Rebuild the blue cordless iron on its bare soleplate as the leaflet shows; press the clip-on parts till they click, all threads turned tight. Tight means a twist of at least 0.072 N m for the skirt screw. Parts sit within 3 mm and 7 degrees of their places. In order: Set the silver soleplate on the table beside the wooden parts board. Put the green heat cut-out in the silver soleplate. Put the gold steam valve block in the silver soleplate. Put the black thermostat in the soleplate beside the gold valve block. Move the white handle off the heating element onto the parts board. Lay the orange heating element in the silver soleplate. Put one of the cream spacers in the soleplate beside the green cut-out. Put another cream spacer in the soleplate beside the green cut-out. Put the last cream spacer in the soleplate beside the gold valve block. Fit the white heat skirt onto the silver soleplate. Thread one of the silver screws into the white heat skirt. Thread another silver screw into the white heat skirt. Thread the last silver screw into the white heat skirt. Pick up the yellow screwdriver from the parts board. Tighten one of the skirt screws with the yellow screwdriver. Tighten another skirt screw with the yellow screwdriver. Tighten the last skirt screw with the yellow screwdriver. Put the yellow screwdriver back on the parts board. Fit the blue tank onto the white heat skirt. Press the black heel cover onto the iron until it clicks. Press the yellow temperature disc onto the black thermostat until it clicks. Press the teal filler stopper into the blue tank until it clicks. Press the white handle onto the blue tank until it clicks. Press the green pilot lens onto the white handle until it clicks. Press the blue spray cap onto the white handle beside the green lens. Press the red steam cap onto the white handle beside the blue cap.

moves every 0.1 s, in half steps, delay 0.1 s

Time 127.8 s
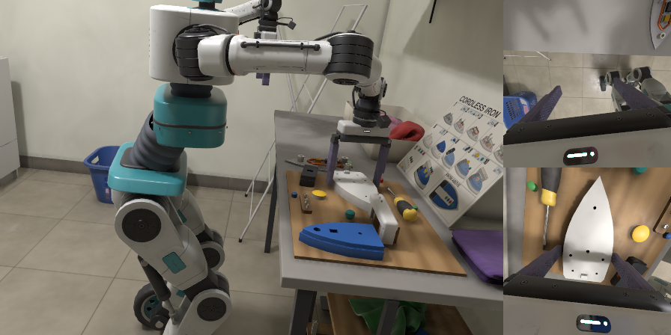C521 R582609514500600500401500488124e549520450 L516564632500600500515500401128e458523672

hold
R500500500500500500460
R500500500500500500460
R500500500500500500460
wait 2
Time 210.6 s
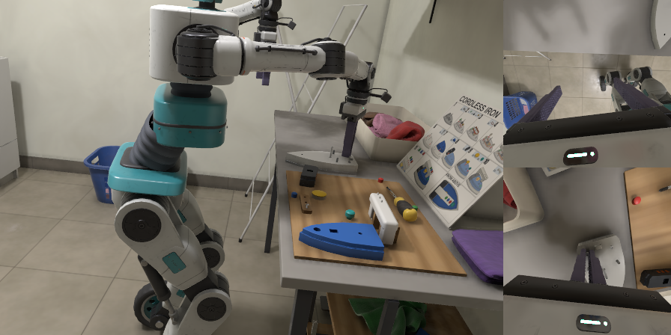C521 R588606566500600500446500416007e548527504 L516564632500600500515500401128e458523672

R500498500500616500500
R500498500500616500500
R500498500500616500500
R500498500500616500500
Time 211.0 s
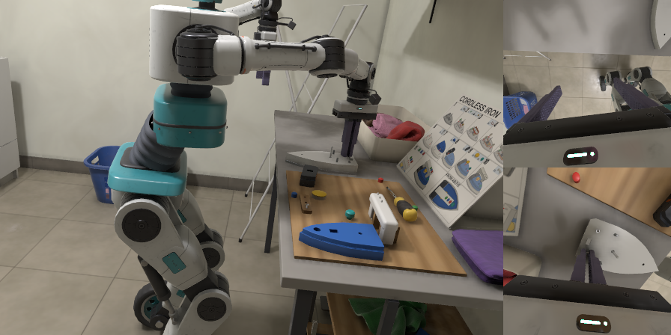C521 R588606566500600500403499477007e548525504 L516564632500600500515500401128e458523672

R500498500500616500500
R500498500500616500500
R500498500498616499500
R500498500500616500500
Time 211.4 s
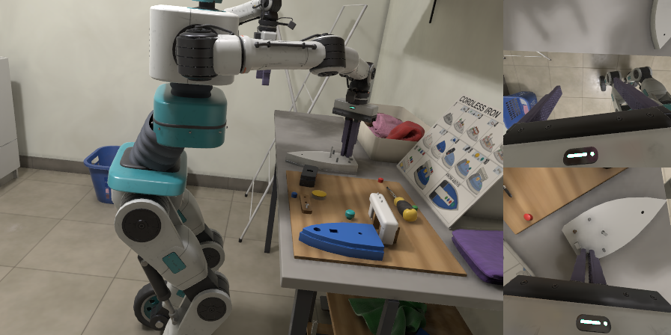C521 R588606566500600500428500569007e548524504 L516564632500600500515500401128e458523672

R500498500500618500500
R500498500500618500500e498486509
R500498500500616500500
R500498500500616500500
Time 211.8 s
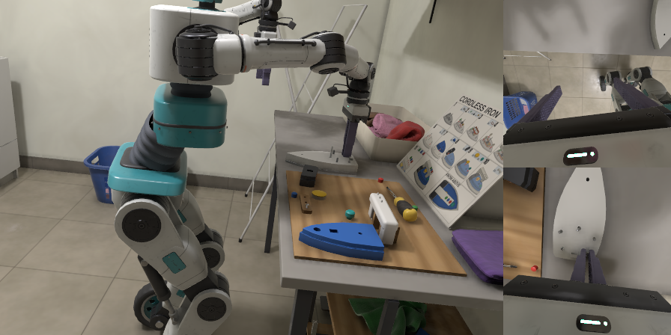C521 R588606566500600500508500600007e548522505 L516564632500600500515500401128e458523672

R500498500500616500500
R500498500500616500500
R500498500499616502500
R500498500499616502500
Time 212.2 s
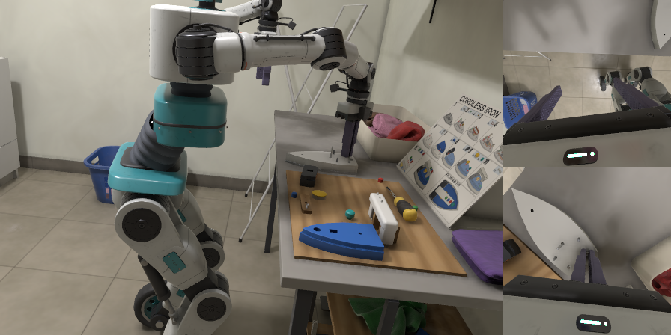C521 R588606566500600500582500557007e547520505 L516564632500600500515500401128e458523672

R500498500500616500500
R500498500500590500500
R500498500500542500500
R500498500500510500500
